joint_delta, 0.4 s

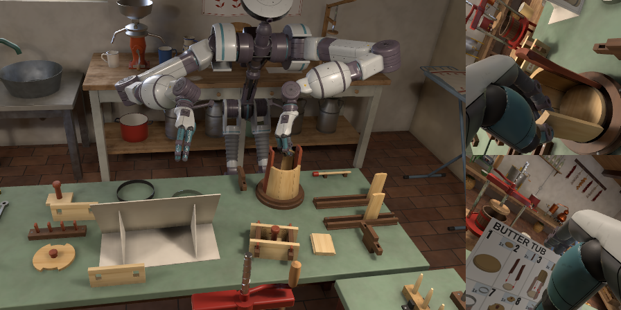R joints 66 65 -31 115 32 -70 47, 777 -431 312, 39 -13 -91, 90 -15 40, 119, tips 21 -14 152, 30 130 154, 6 130 155. L joints 128 35 -114 129 49 -70 65, 607 26 192, 15 30 -94, -83 56 4, 7, tips 21 -43 153, 34 -70 155, 9 -72 154. Torso joints 480. Base. Camera 2053 -515 1121, -83 17 -54, 17 98 5

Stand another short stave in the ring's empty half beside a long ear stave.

R500500500500500499500500t500500500i500500500m500500500 L495521491496487551443493t504477492i498512495m499510496 B500500500
